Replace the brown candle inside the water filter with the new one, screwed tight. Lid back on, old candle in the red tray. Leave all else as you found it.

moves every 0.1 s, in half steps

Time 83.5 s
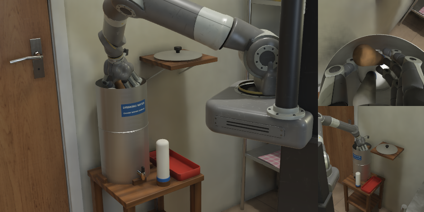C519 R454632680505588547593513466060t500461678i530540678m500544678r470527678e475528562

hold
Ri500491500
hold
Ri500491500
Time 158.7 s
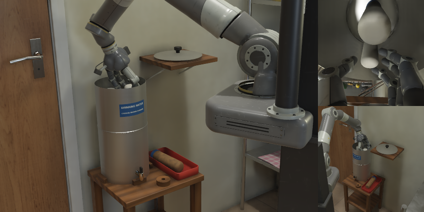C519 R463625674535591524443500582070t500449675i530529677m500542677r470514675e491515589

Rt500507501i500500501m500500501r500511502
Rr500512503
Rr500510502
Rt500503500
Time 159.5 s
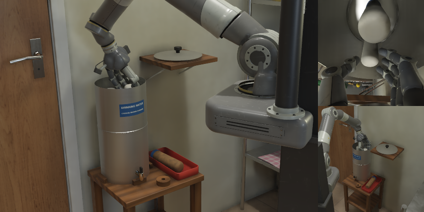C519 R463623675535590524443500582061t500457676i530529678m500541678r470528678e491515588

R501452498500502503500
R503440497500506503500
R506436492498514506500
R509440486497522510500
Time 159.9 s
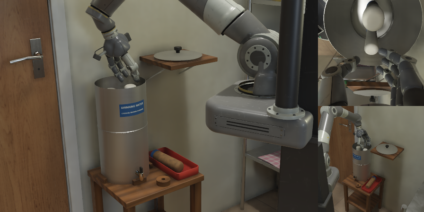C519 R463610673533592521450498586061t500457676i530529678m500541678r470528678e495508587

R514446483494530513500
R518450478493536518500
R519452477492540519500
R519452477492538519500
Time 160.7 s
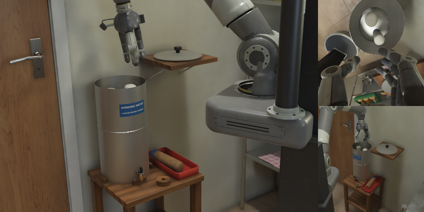C519 R469592664515599501495499600061t500457676i530529678m500541678r470528678e509494584

R505490494499508504500
R503498497499504502500
hold
hold
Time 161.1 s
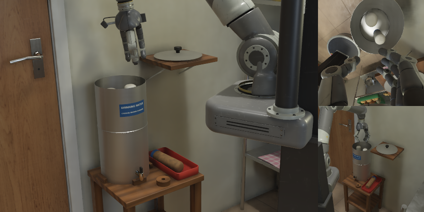C519 R470592664514599500498500600061t500457676i530529678m500541678r470528678e510493584

Ri500501500r500501500
Rt500493503i500515504m500507502r500513503
Rt500478505i500544504m500521504r500545503
Rt500462503i500577490m500539502r500577490
Rt500458498i500573482m500540498r500574482
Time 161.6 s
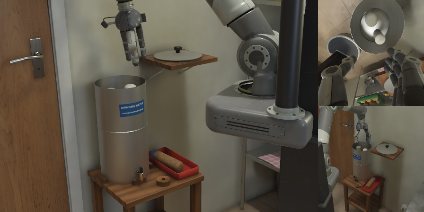C519 R470592664514599500498500600097t500439680i530568683m500560682r470568682e510493584

Rt500468496m500526497r500549481
Rt500484496i500521488m500516496r500522487
Rt500493497i500514489m500507498r500513490
Rt500495498r500510492
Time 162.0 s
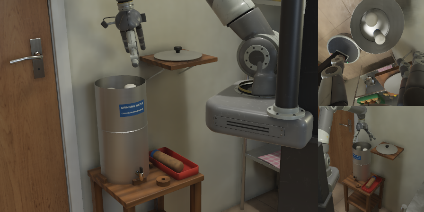C519 R470592664514599500498500600152t500410677i530618663m500589678r470618662e510493584

R502498501t500501499m500496500
R508494506500506503500t500511499m500488500
R517490511502512507500t500512500m500488500
R529482516504520511500t500510499m500489499
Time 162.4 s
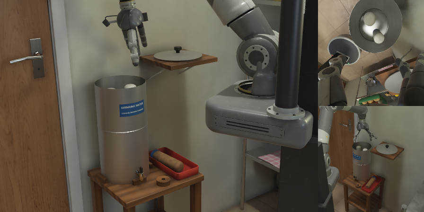C519 R471590665512599500502499600138t500417677i530624657m500579679r470625656e512492584

R535476521504526514500t500508499m500489499
R538474523506530515500t500507500m500489500
R539474524506530515500t500507500m500488500
R541474523507530516500t500507500m500487500
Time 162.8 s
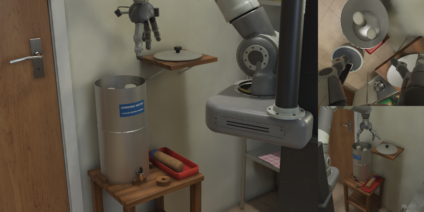C519 R479585670501600503524497597118t500425676i530625657m500566678r470625656e519487583

R541478523507530516500t500507500m500488500
R538480523507528516500t500508499m500488500
R538480523509528515500t500508499m500489500
R539482522511530514500t500509500m500495500
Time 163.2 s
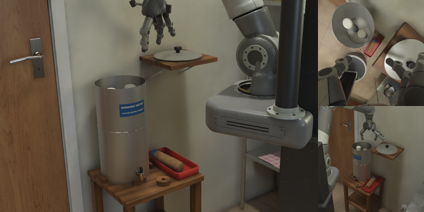C519 R487581675491599509543496590098t500433676i530625657m500554678r470625656e527483580

R539484522511530514500t500509500m500495500
R538486520511528514500t500510500
R538488523513528513500t500510500
R538490520515528513500t500510500
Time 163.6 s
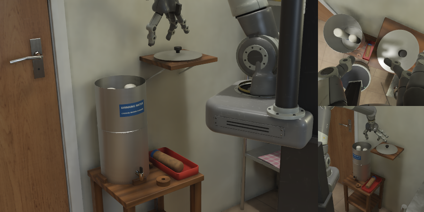C519 R496577681483596522565495575081t500444676i530625657m500548678r470625656e534479576

R536492519515528513500t500504500i500498501m500490499r500497502
R536492519515528513500t500502500i500500499m500499500r500499500
R535496521518528512500t500504500i500499500m500494500r500499501
R535498521520526511500t500502500i500502499m500504501r500502499
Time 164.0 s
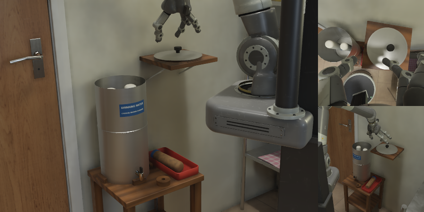C519 R504576686480591537581494559072t500449676i530623657m500544678r470623657e541476571

R533498519520526511500t500502500
R535500521518528510500m500504500
R533502519518526510500
R530502517518524510500
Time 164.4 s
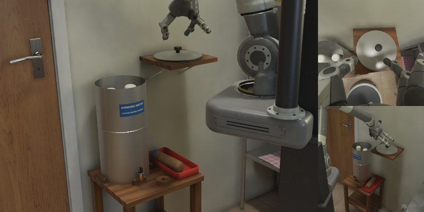C519 R512575691482583553591494540073t500450676i530624657m500546678r470624657e545474568

R527502514516522508500
R518502512511516506500
R511500509507510504500
hold
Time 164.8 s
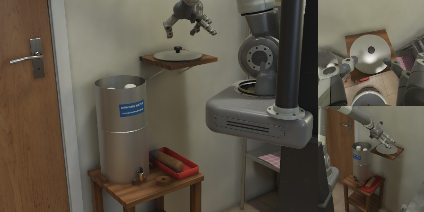C519 R516575694485577562596496528073t500450676i530624658m500547678r470624658e545474566

hold
R500500500
hold
R500502503t500504500m500496500
R497512513498500499500t500505500m500495500
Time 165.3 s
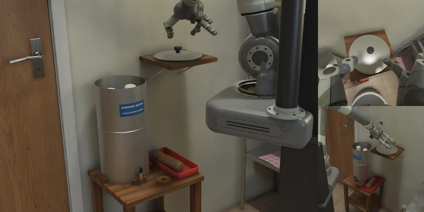C519 R516576694485576563596496527072t500451676i530624658m500546678r470624658e545474566

R493524525496500499500t500505500m500495500
R489536535496500499500t500505500m500495500
R491540539496500499500t500505500m500495500
R491540536496500499500t500505500m500495500
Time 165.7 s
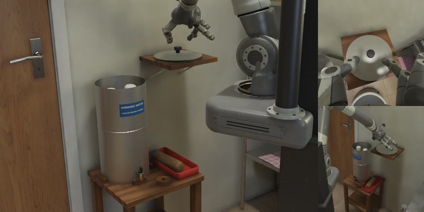C519 R515583701486579560596496527061t500456676i530624658m500540678r470624658e537478576

R493538531t500505500m500495500
R495532525498500499500t500505500m500495500
R495526519t500505500m500495500
R496522515t500505500m500495500
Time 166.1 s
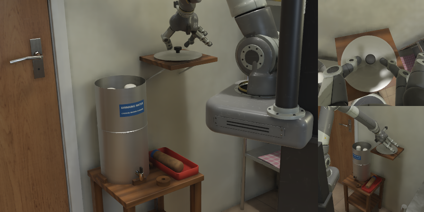C519 R513590707487580559596495527050t500461676i530624658m500535678r470624658e533482584

R497516510t500505500m500495500
R499508504t500505500m500495500
Rt500506500m500495500
Rt500506500m500495500
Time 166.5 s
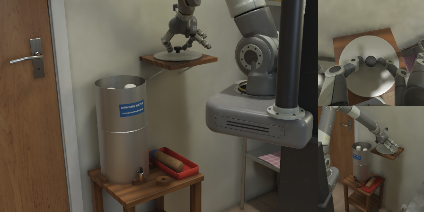C519 R513593708487580559596495527039t500467676i530624658m500529678r470624658e532483586

Rt500505500m500495500
Rt500505500m500495500
Rt500505500m500495500
Rt500505500m500495500
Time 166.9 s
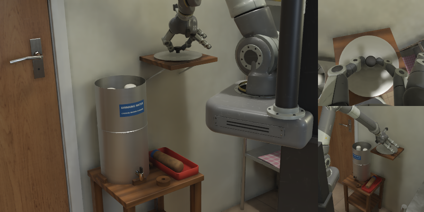C519 R513593708487580559596495527028t500472676i530624658m500524678r470624658e533483586

Rt500504499m500494498
Rt500513495i500497502m500480492r500497502
Rt500522491i500493505m500467484r500494505
Rt500524490i500491508m500464482r500491508
Rt500524490i500493506m500463482r500492506
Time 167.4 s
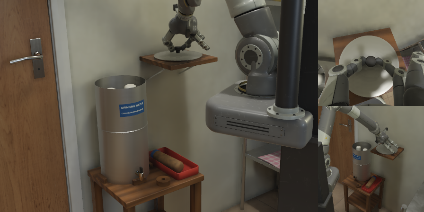C519 R513593708487580559596495527024t500475675i530615665m500522677r470616665e533483586

Ri500495503r500494504
Ri500495503r500495503
Ri500497502r500494504
Rr500493504
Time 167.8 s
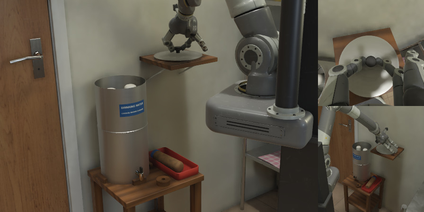C519 R513593708487580559596495527024t500475675i530605672m500522677r470609669e533483586

Rr500493504
R500498500
Ri500503498r500495502
hold
Rr500495502
Rr500495502
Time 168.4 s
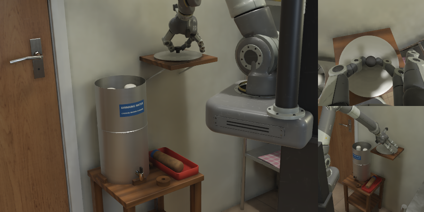C519 R513593708487580559596495527024t500475675i530606672m500522677r470598675e533483586

R500494500
R500488500
R495478496
R489470491500498500500
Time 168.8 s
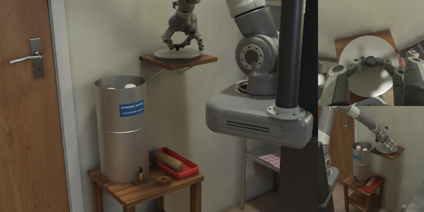C519 R512589708487580559596495528024t500475675i530606672m500522677r470595676e532482585

R475472480500494500500
R458484469500490500500
R439494458500486500500
R425498449500484500500
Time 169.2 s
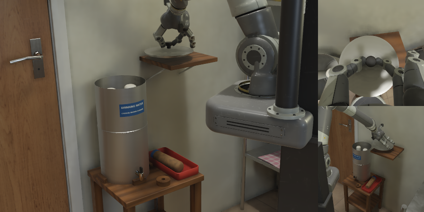C519 R503586702483580558594495534024t500475675i530606672m500522677r470595676e533480579

R420498443500482500500
R416498442500482500500
R416500442499482502500
R414500440499480502500
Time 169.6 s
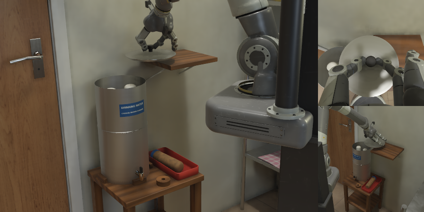C519 R482587687474580554587496549024t500475675i530606672m500522677r470595676e532479573

R416498442500480500500
R416498442500482500500
R417502443500482500500
R424508448500482500500
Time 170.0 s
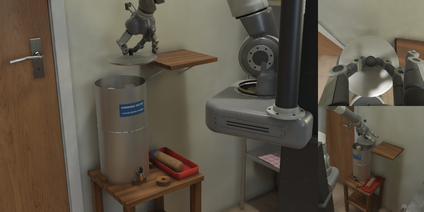C519 R464587674467580550580495560024t500475675i530606672m500522677r470595676e530478568

R437522457499486502500
R454540468499490502500
R472550480500494500500
R489550491500496500500
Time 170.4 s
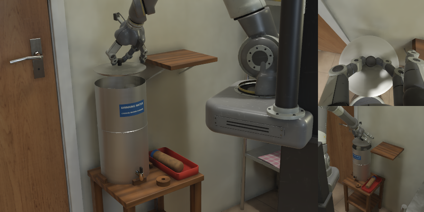C519 R454596668463580548575495566024t500475675i530606672m500522677r470595676e525481570

R498544496
R503536500
R500526500
R500518500
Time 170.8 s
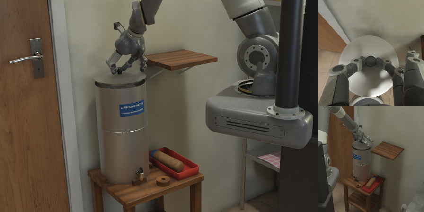C519 R454604668463580548575495566024t500475675i530606672m500522677r470595676e523483575

R501510498
hold
hold
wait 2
R501500498
